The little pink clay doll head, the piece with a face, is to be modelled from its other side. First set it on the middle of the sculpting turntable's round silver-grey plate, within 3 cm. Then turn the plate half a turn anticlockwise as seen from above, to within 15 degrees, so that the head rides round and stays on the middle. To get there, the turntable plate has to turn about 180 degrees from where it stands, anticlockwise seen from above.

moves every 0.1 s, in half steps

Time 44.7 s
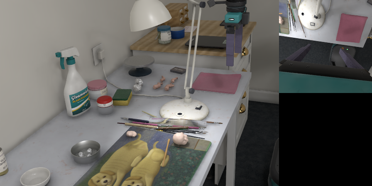C525 R583618554500600500542500591128e606551564

R500500500500500500491
R493502489
R482508476501498504482
R467514457502494507500
R455520439503492509491
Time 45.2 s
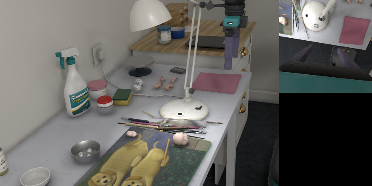C525 R578620547497600501539500592101e603553560

R445524425505492512500
R441526418504492514491
R437526417502492513500
R438524415502494513490
R438524415502494515500
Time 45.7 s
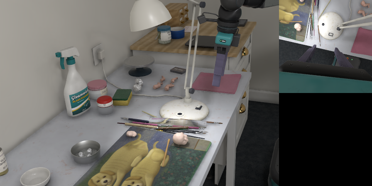C525 R562627525485599505533501594082e594558538

R438526415502494515491
R439526415502494515500
R438526415504494516491
R437526417504494516500
R437526417504494516500
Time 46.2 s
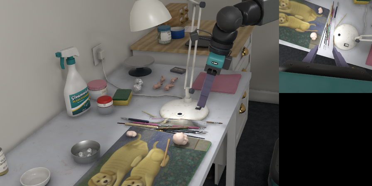C525 R547634505473596507528501596064e585566515

R442528427504496516500
R450528437504498516500
R460524459504498514500
R475522480505498512500
R487514496
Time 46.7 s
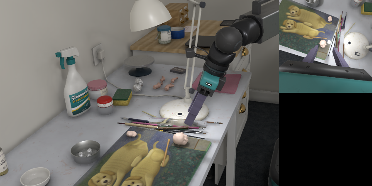C525 R534641491460591511526500597064e581575500

R496506501501500504500
R498502501
R500502500
hold
hold
R500502500
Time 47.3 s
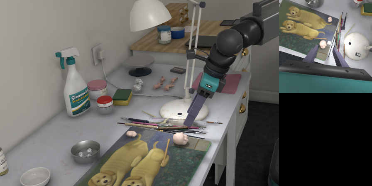C525 R534642491459591511526500597064e581577500

R493514496
R485528494500500500497
R478546491
R473556492
R474554496
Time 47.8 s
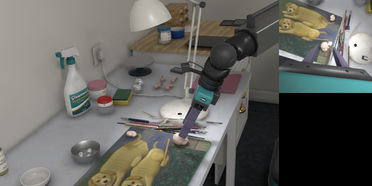C525 R529652489459591511526499597061e577585498

R479546500
R485534502498500499497
R489526503
R494514500500500500497
hold
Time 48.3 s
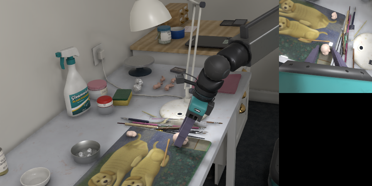C525 R526660490460591511526500597055e573592498

R500498500500500500497
hold
R500500500500500500497
hold
R500500500500500500497
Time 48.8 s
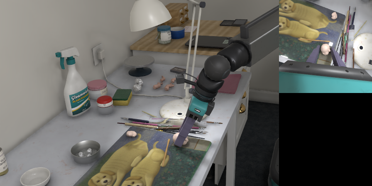C525 R526660490459591511526500597046e573592498

hold
R500500500500500500497
hold
R500500500500500500497
hold
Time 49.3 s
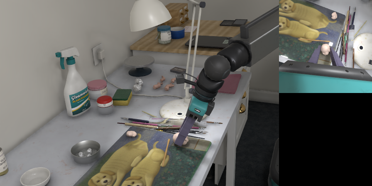C525 R526660490459591511526500597040e573592498

R500500500500500500497
hold
hold
R502496501
R505484504500498500500
R511470505500496500497
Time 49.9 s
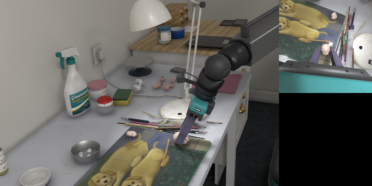C525 R526658490459591511525500597038e574591498

R519458514500492500496
R525452522500490500500
R524460526500492500500
R518472522500494500500
R511486514
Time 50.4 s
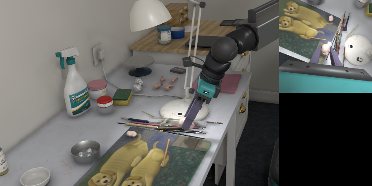C525 R531649494459591508519500598035e580582505

hold
hold
hold
R510492515501498498500
R523482534501496498500
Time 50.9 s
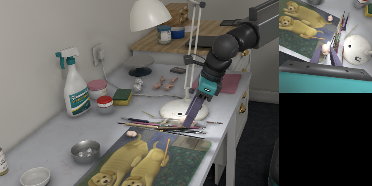C525 R533647496459591508518500598035e581581507

R538474555502494501500
R549474573502492501500
R558478586502490499500
R560484593503490497500
R557492596505492497500
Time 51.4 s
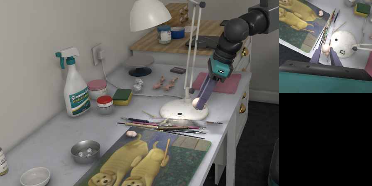C525 R545642513459591506511498599035e595576527

R554498599505492497500
R549502602505492497500
R545504603506492495500
R540506606508492494500
R533508608508492494500
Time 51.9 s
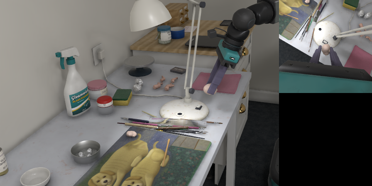C525 R559642543462592507502493600035e608575551

R523506611508490494500
R517504613509490492500
R508504613509490492500
R500504613507492492500
R489500614506494493500
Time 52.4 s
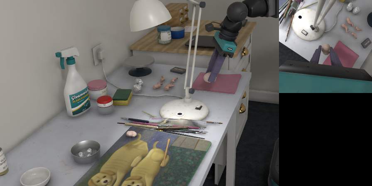C525 R563643573467594509492487599035e610575576

R482498611506496495500
R470494608
R461492605502502501500
R450488600501506502500
R441486595499508504500
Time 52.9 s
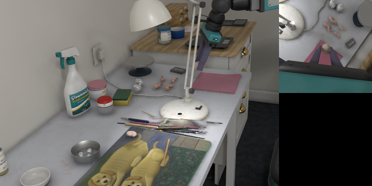C525 R556642600469594510490486599035e601574598

R432484590498510506500
R428482587498512506500
R424480582498512506500
R419480576498510506500
R416480573496510505500
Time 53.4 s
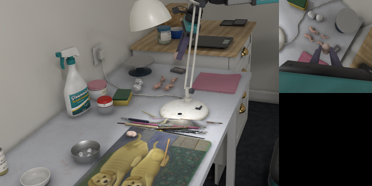C525 R535637625465593511501488599035e584571616

R416478573496510505500
R414478571497512503500
R413480570497512503500
R409482567496510505500
R412484566496510507500
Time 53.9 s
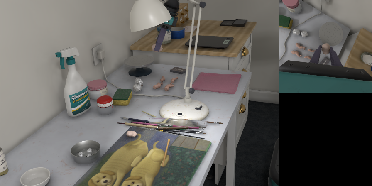C525 R511632644464593511511493599035e562567633

R420490560494510507500
R431496550494510507500
R455506533494508507500
R478514512494506507500
R493512502
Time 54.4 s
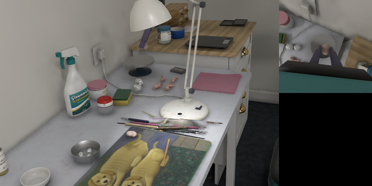C525 R497632655460591509519499598035e549568644

R498504501499502502500
R500500500
hold
hold
hold
R491512495
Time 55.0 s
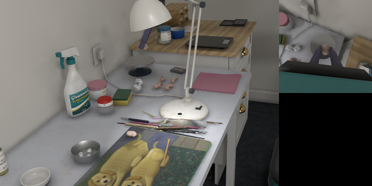C525 R496633655459591509520500598035e549569644

R481526492
R478536491
R479540492499500502500
R485536494
R493528496
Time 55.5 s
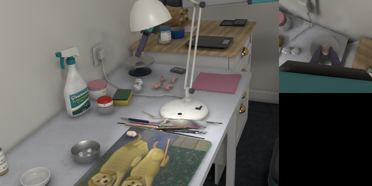C525 R491642653458591508520500598035e545577643

R497520497
R501514498500498500516
R500506500
R500500500500500500500
R500500500
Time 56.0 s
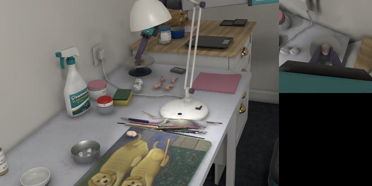C525 R491645653458591508519500598047e545579643

hold
hold
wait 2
R505480497
R511460493
R513442479
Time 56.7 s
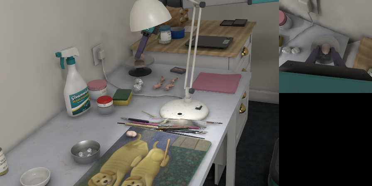C525 R492642652458591508520500598051e546576642

R507440462500500500460
R494462444500500500460
R479498436500500500460
R473538450
R474562476500500500500
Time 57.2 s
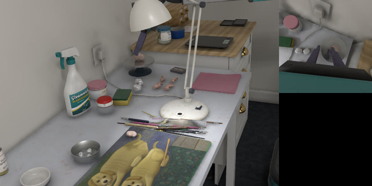C525 R489636639459591508520500598037e543572630

R478564496500500500463
R486550506
R493534508
R498520506
R508510502
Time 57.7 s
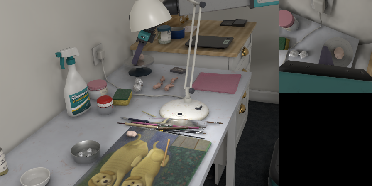C525 R486647639458590508520500598000e540582631

R520508502
R534508504
R541508508
R545508517
R543508523
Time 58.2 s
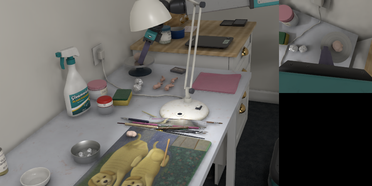C525 R494647640458590508520500598000e548582632

R539508530
R533508537
R525508543
R517508547
R509508548
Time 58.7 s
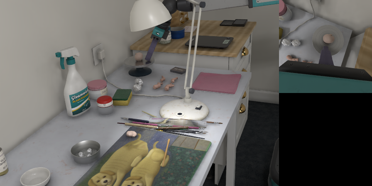C525 R502647650458590508520500598000e556582640

R502508549
R492508548
R484508547
R475508543
R470508537
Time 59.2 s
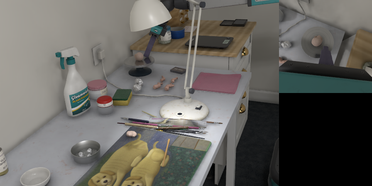C525 R500647661458590508520500598000e553582651

R466508530
R464508523
R471508514
R479508508
R490508505
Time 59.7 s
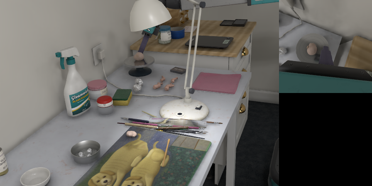C525 R492647667458590508520500598000e545582655

hold
hold
R501492502
R502472501
R504444495
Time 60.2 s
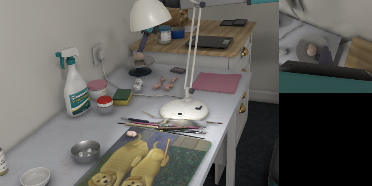C525 R491646668458591508520500598000e545580655

R509426490500500500540
R516414482500500500540
R520410475500500500540
R524418469500500500540
R525432472500500500540
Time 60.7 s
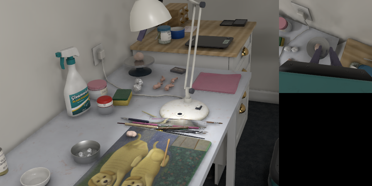C525 R496623662458590508520500598041e549561650

R521450477500500500540
R515468484500500500540
R507486490500500500540
R501496496500500500527
hold
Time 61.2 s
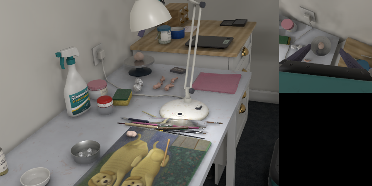C525 R499616658458590509520500598128e553554647

hold
hold
hold
hold
hold
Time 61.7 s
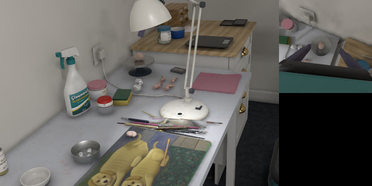C525 R499616658458590509520500598128e553554647

hold
hold
hold
hold
hold
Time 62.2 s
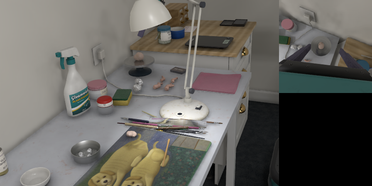C525 R499616658458590509520500598128e553554647

done
